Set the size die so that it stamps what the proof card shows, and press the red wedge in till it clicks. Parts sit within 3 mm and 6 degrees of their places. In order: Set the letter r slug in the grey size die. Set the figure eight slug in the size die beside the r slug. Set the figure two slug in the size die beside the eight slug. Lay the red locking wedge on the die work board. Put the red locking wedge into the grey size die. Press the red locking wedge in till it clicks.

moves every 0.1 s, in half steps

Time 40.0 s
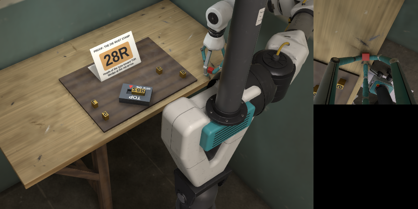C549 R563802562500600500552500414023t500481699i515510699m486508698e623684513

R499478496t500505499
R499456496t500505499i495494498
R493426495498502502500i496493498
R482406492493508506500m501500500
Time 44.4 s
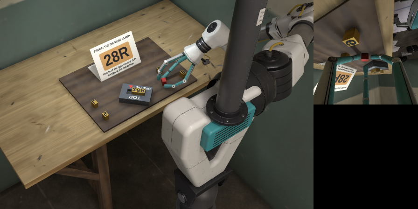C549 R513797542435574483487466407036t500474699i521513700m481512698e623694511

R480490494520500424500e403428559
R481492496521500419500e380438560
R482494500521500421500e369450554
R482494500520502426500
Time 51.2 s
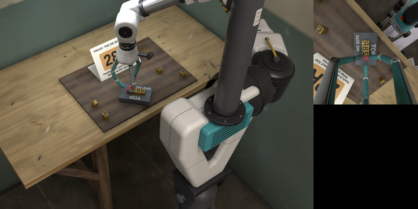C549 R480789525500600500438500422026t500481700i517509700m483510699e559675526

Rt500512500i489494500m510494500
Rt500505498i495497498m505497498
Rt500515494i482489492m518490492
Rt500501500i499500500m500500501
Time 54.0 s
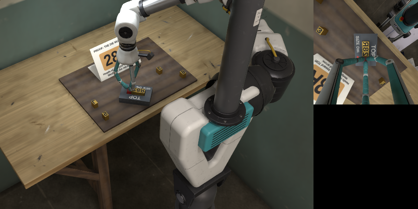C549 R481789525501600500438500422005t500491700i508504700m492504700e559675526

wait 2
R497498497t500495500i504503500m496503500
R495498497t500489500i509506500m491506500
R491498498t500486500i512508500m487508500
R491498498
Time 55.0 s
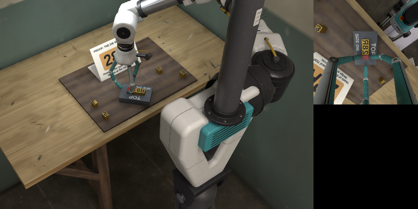C549 R479790525501600500438500422036t500476700i521512700m479513700e557676525

R498520498
hold
hold
hold
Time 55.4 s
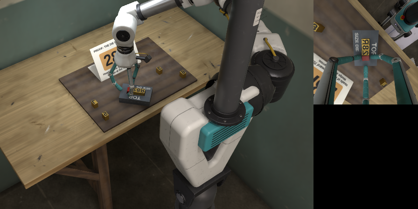C549 R479793525501600500438500422036t500476700i521512700m479513700e557678525

hold
Rt500505500i496497500m505497500
hold
Rt500505500i496497500m505497500
Rt500502499i497499499m503498499
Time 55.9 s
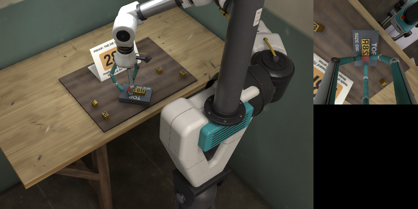C549 R479793525501600500438500422026t500480700i517510700m484509700e557678525

Rt500505498i494497498m506496498
Ri495497498m504497498
R499496496t500505499m504498499
R499492496
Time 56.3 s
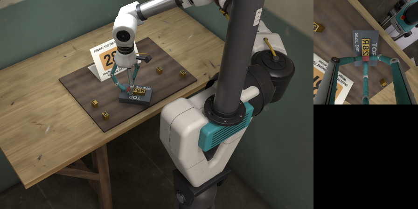C549 R479793525501600500438500422021t500482699i516510699m489506698e557678525

R499490496i496496499
hold
hold
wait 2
R499494496t500502499i498498499
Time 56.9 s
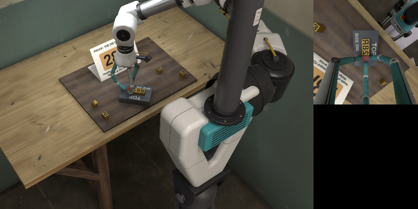C549 R479792525500600500438500422020t500482699i516510699m490506698e557677525

R499492496t500501500i500501500
Rt500499500i501501500m499501500
R499490496t500498500i502501500m498501500
R503478495t500498500i502501500m497502500
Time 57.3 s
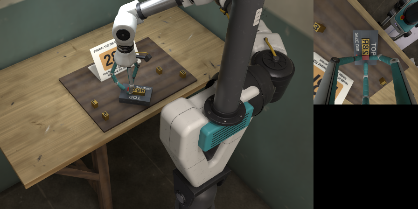C549 R479791525500600500438500422023t500480700i517511699m489507698e557677525

R507462494500502502500t500497500i503501500m497502500
R523446484t500492500i507504500m490506501
R541438474t500487500i511506500m485508501e552454503
R558442464t500491500m487507501
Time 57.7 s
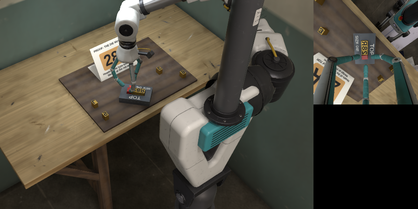C549 R481785523499600500437500422042t500470700i524515700m479513699e562672526

R565452461m492504501
R559466462
R549476470
R530486479
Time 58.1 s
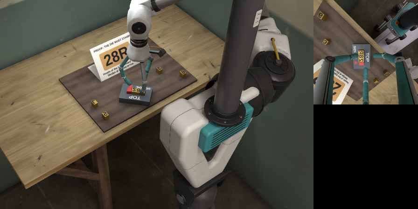C549 R491778518499600500437500422054t500466700i529517700m471516700e571667526

hold
hold
hold
hold
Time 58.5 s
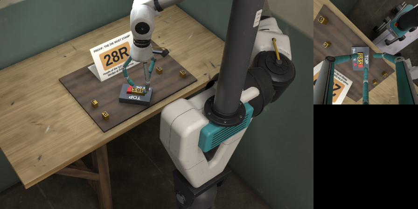C549 R493778517499600500437500422054t500466700i529517700m471517700e573666526

hold
hold
hold
hold
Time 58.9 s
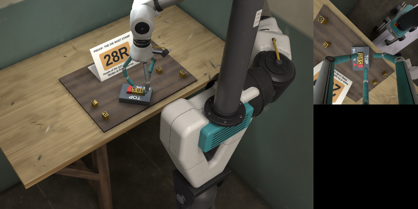C549 R493778517500600500437500422054t500466700i529517700m471517700e573666526

hold
hold
hold
hold
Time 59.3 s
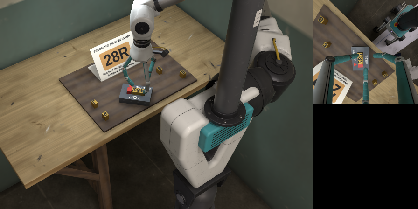C549 R493778517500600500437500422054t500466700i529517700m471517700e573666526

done
